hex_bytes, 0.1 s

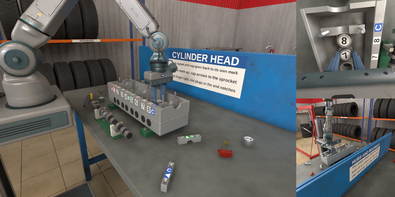R 40 241 644, 0 100 0, -82 0 -57, 32. Base. Camera 1156, 0 34 94, 100 1 0

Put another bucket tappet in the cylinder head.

801800808800800800CDB800800800
